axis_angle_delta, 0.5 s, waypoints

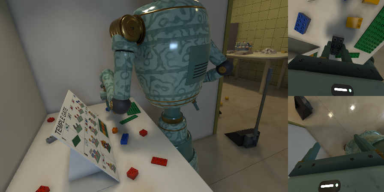R 26 -335 732, -34 -30 -89, -62 78 -3, 110. L 312 229 839, 0 1 -100, -25 -97 -1, 30. Base. Camera -483 622 1240, 71 -60 -37, -67 -74 -8

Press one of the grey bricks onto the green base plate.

right position: 0.0 0.0 0.0
left position: -0.8 -5.0 0.0; rotation: -0.01 0.01 -1.00 33.3; gripper: 2.1
base: 0.0 0.0 0.0
